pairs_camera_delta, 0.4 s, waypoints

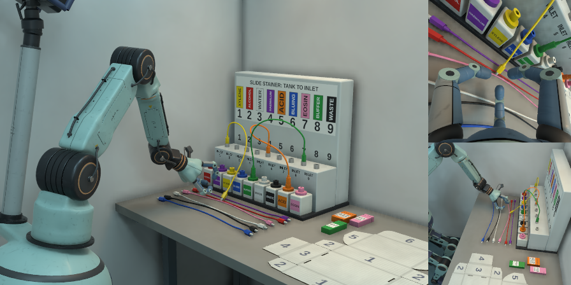R -9 147 1906, 67 48 56, 66 -4 -75, 32, tips 0 -24 132, 20 12 132, -21 12 132. Base. Camera 610, 0 -98 -21

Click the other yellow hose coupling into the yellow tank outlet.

position x=+20 y=+18 z=+15 rotation rx=-2.7 ry=+4.4 rz=+3.8 grip=+1 thumb thumb_x=+0 thumb_y=+0 thumb_z=+0 index index_x=+0 index_y=+0 index_z=+0 middle middle_x=+0 middle_y=+0 middle_z=+0
